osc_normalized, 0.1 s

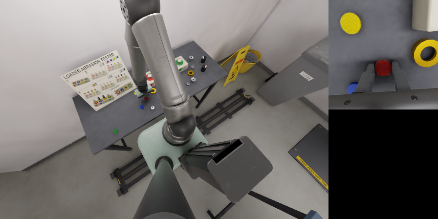R 385 29 18, 1 0 -100, 1 -100 0, 31. Base. Camera -19 120 755, 31 -20 -93, -53 -85 0

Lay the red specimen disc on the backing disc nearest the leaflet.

[0.030, -0.027, 0.082, 0.000, 0.000, 0.000, 0.51, 0.000, 0.000, 0.000]
